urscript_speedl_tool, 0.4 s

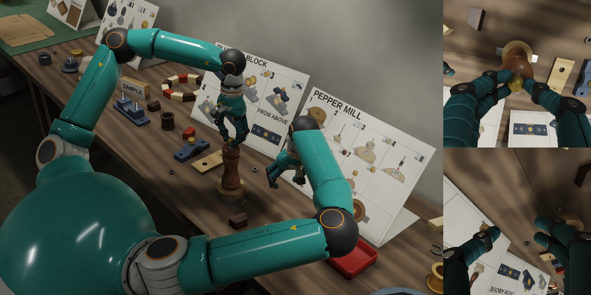R 174 812 989, -8 93 35, -98 0 -21, 44, tips 0 -31 146, 12 30 147, -12 30 147. L 22 730 1073, -1 100 -1, -75 0 67, 13, tips 0 16 146, 12 -14 147, -12 -15 147. Base. Camera 930, 0 58 82, 100 1 0

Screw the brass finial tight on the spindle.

speedl(in_tool([0.000, 0.000, 0.000, 0.00, 0.00, 0.00]), a=5) # right
rq_move(167) # right
set_thumb([0.000, 0.000, 0.000]) # right
set_index([0.000, 0.000, 0.000]) # right
set_middle([0.000, 0.000, 0.000]) # right
speedl(in_tool([0.000, -0.001, 0.000, 0.00, 0.00, -0.03]), a=5) # left
rq_move(255) # left
set_thumb([0.000, -0.031, -0.014]) # left
set_index([0.000, 0.023, -0.010]) # left
set_middle([0.000, 0.022, -0.010]) # left
set_base([0.000, 0.000, 0.000])
